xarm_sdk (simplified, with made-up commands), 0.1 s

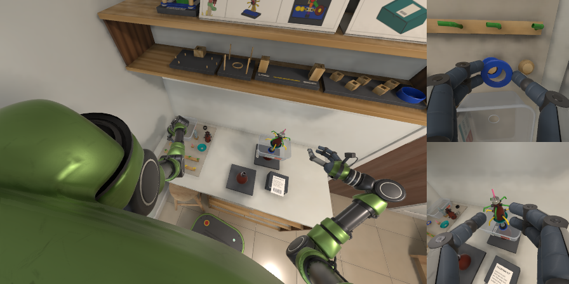R 602 -221 410, 72 61 -34, 61 -79 -12, 32, tips 0 -25 145, 12 24 147, -12 24 147. L 480 563 80, -13 1 -99, -12 99 3, 38, tips 0 28 145, 12 -27 147, -12 -27 147. Base. Camera 96 34 975, 48 26 -83, 48 -88 0
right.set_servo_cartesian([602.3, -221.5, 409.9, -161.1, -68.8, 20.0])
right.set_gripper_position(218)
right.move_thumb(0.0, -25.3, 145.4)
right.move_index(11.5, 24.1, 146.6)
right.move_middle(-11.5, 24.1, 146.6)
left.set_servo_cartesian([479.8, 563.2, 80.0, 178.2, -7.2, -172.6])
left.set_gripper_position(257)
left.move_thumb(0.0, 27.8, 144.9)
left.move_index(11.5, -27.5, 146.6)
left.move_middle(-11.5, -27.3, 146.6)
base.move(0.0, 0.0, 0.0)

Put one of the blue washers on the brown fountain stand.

right.set_servo_cartesian([602.3, -221.7, 409.9, -161.2, -68.9, 20.1])
right.set_gripper_position(221)
right.move_thumb(0.0, -25.2, 145.0)
right.move_index(11.5, 24.4, 146.6)
right.move_middle(-11.5, 24.4, 146.6)
left.set_servo_cartesian([483.0, 491.1, 93.3, 178.2, -11.1, -175.6])
left.set_gripper_position(156)
left.move_thumb(0.0, 16.8, 142.5)
left.move_index(11.5, -18.0, 144.5)
left.move_middle(-11.5, -18.2, 144.6)
base.move(0.2, 0.1, 0.0)
